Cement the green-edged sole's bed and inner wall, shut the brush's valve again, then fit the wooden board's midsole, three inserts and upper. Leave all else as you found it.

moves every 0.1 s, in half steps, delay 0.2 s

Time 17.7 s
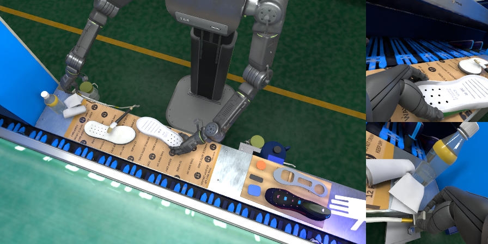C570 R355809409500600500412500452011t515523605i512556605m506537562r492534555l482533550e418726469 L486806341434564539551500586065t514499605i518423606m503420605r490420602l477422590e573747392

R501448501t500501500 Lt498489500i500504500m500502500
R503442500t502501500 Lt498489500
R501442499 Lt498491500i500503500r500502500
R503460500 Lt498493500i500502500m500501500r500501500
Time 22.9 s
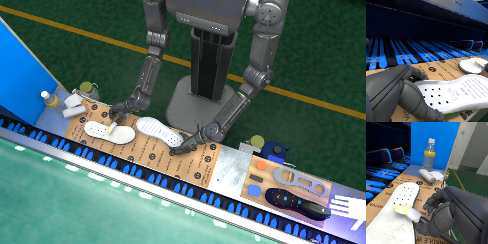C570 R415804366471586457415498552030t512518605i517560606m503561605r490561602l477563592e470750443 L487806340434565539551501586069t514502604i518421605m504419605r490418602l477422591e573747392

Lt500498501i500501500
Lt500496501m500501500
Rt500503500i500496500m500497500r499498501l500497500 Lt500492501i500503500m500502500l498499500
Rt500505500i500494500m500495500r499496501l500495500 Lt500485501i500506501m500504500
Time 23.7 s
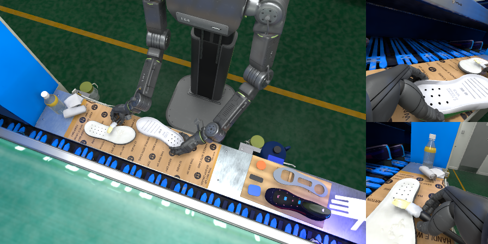C570 R415808366471586457415497552021t512522605i517555606m503557605r490560602l477559592e469750442 L487806341434564539551500586069t513501605i518420606m504418605r490418602l477421590e573747392

Rt500499500i500499500m500495500l500494500 Lt500488501
Rt500499500m500494500r500495500l500494500
Ri500500499m500494500l501494500 Lt500487500r500503500l498498499
Rm500494499l501494500 Lt500486500i500506500r500502500
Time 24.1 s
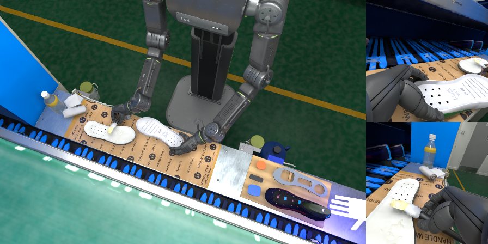C570 R415808366471586457415497552014t513524605i517551606m504551606r490559602l476552592e469750442 L487806340434564539551501586068t514501605i518421606m504419605r490419602l477424591e573747392

Rt500505499i500496499m500499499r499492500
Rt501511497i500494499r499486500 Lt500488501i500505500r500503500
Rt501513497i500494499m500500499r499486500 Lt500492501i500503501m500502501r500501500l497497499
Ri500494498m500497498r499490500 Lt500494501i500502501
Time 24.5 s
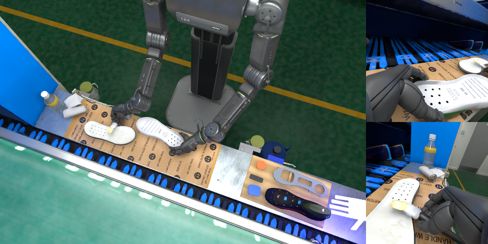C570 R415808367471586457415497552013t513523605i517550605m503546606r490557602l477545592e469750442 L487806340434564539551501586068t514500605i518421605m504419605r490418602l477424591e573747392

Rt500510497i500493497r499497501l500498499 Lt500496500i500501500m500501500
Ri500492497m500496498r499501502 Lt500494501i500503500m500503500r500503501
Lt500488501i500506501m500504500
Lt500485501i500507501
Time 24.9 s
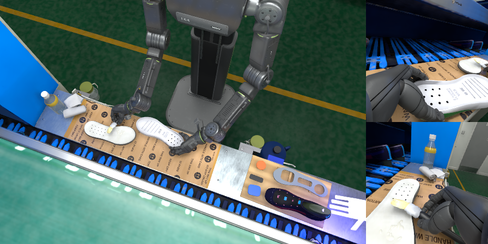C570 R415807366471586457415497552011t513525605i518550605m503547605r489546602l477544592e469750442 L487806341434564539551501586069t514501605i518420606m504419606r490418602l477423591e573747392

Lt500486501i500506501r500502500
Rt501519494i499490497m501496499 Lt501485501m500504500l498499500
Rt503530487i499484493m501493497 Lt501484501i499507501
R503502500t504535483i499481491m501491496l501499500 Lm500505500r500503500
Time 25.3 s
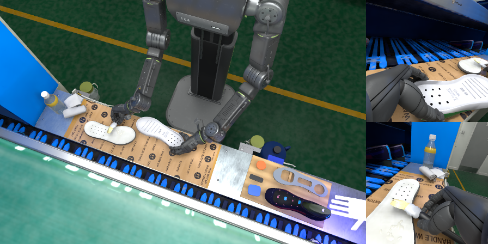C570 R415807366471586457415497552010t513525604i518549605m503547605r489546603l477544591e469750442 L487806341434564539551501586068t514501605i518421606m504419606r490418602l477422591e573747392

R503488500i499479490m500490495r500499500l501498500 Lt500483500i500508500r500504500
R503466500 Lt500481500i500510500m500506500
R503438500499498501500t503532484r500495498e501500518 Lr500504501
R510428501506488506500t501525489i501482493m501493497 Lt500484500i500507501m500505500l497500500
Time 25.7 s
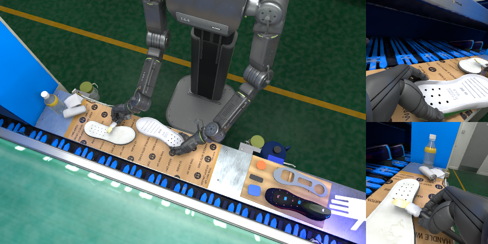C570 R415807366472586457415498552008t513527604i516550605m503546605r489546603l477543592e469750442 L487806340434564539551501586067t514500605i518421606m504419605r490419602l477422591e573747392

R520434500518470513500t501525490 Lt500488501i500505501m500503500r500502500
R530452499528454520500t501528487i499481491l500499500 Lt500491500i500503500m500502500r500501500
R537470497535446524500t502531485i495481491l500498499 Lt500493500i500503500r500502500
R540482497537442526500t502533483i495480490m501493496l501498499
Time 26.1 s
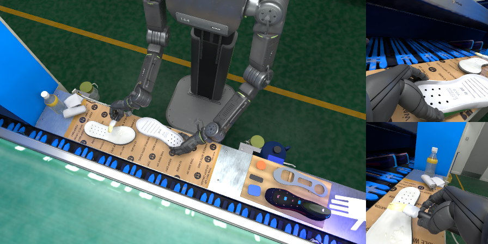C570 R417796366472587459410492543007t514526604i522548605m503545605r489542602l477544592e469750446 L487806340434565539551501586067t514500605i518421606m504419605r490419602l477422590e573747392

R541488499537440526500 Lt500495500i500502500m500502500r500501500
R541490499537440526500t503532484 Lt500496501i500501500m500501500
R541490499537440526500e463494534 Lt500496501l498500500
R541490499537442526500e459494530 Lt500497501i499500500m500501500
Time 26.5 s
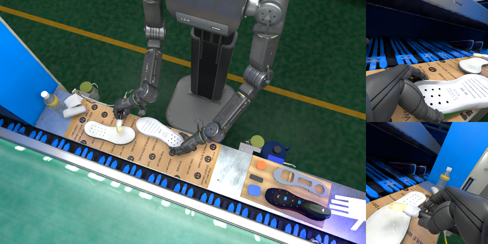C570 R424793366471591469404472508007t513527604i520549606m504545605r489542602l477543592e466749452 L487806340434565539551501586069t514501604i518421605m504419605r490418602l477422590e573747392

R541490499537442526500 Ll499501500
R541492499538442524500e474494525 Lt500494501i500502501r500502500
R541492499537440523500i497479490l502498499e486494525 Lt500489501i500504501m500502500l498500500
R541490499535440524500 Lt500485501i500507501m500504500r500503501
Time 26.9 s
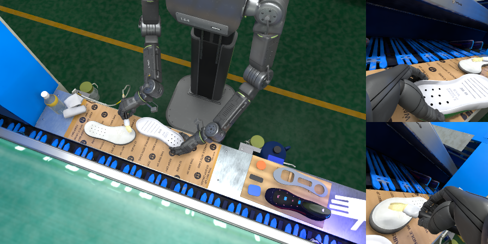C570 R430791366466592478413461469007t513527604i520549606m504545605r489542602l477543592e460749457 L487806340434565539551501586071t514503605i517420605m504419605r490418602l477421590e573747392

R541490499537440526500 Lt500480500i500509500m500505500r500504501
R541490499537440526500 Lt500480500i500509501m500506500l498501501
R541492499537442526500 Lt500482500m500505500r500503500
R537492500534448523500 Lt500487501i500506501m500504501r500502500
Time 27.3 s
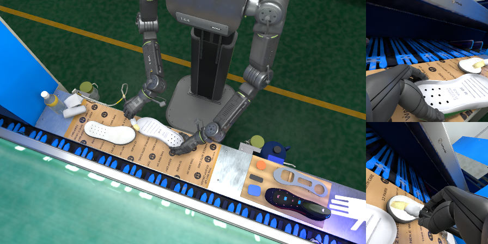C570 R437790365460590485436461434007t513528604i517550606m504545605r489542602l478542591e457747461 L487806340434564539551501586068t514501605i518421605m504419605r490419602l477421590e573747392

R531494500527456518500 Lt500490500i500504500m500503500r500503500
R521494501520468511500i500477489l500501500 Lt499492500
R513496501511482506500
Lt500493501i500502501m500502500r500502500
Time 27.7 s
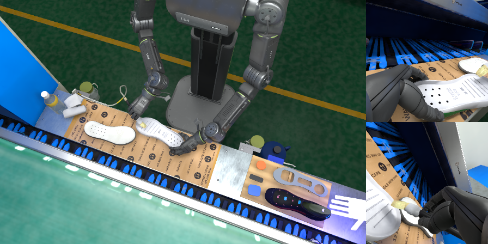C570 R442789365452587489463468413007t513528604i517550606m504545605r489542602l478542591e451746462 L487806340434565539551501586068t514500605i518421606m504419605r490419602l477422591e573747392

R503498500501498501500 Lt500495501m500501500
Lt500496501i500501500
hold
R500500500t502529486i500479490m500493497 Lt500490501i500504500m500502500r500503501l498500500
R497506492497504497500t502526488i500481491m500494497 Lt500486501i500506501m500503500
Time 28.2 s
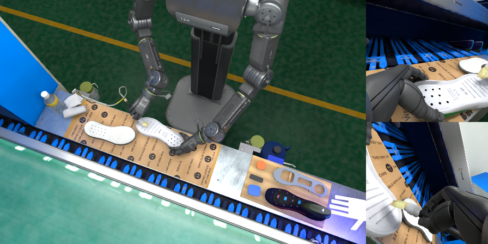C570 R443788365451587489468471410007t513528604i517550606m504545605r489542602l478543591e449745462 L487806340434565539551501586070t514502605i518421606m504419605r490419602l477422591e573747392

R492514483496508493500t501524490i500481492m500495498 Lt500487501i500505501
R490518479494510491500t501523491 Lt500489501r500502500
R492518477494510491500t499521491i502481492l499500500
R494522486t499520492i501481492 Lt500488500
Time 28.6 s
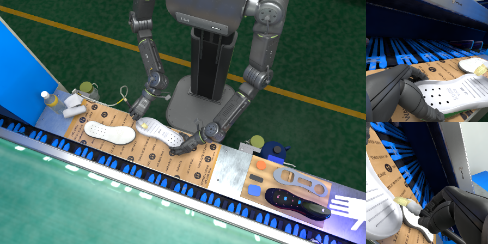C570 R443789364452587489466470411007t514528604i514550605m503545605r489542602l478543591e449746461 L487806340434565539551501586069t514501605i518421606m504419605r490419602l477422591e573747392

R497524492t498520492 Lr500503500
R497522494i495484493m500498498l501498499 Lm500504500
R499516490l502498499 Lt500491501i500504500m500503500r500502500l497500500
R510510487499504499500 Lt500493501i500502500m500502500
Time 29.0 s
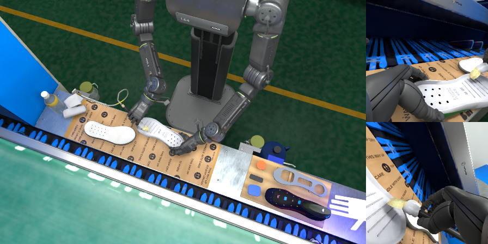C570 R442793361455589489461470413006t514526604i522547605m503544605r489542602l477545592e451747458 L487806340434565539551501586068t514501604i518421606m504419605r490419602l477422591e573747392

R523506483496506496500l500501500 Lt500495501i500501500
R535504487496508496500t500520493e526508480 Lt500496500m500501500l498499500
R541502490493508496500i502483493m501496499r500499500 Lt500497500
R544500493493508496500t503514494m501496499r500498500 Li500501500
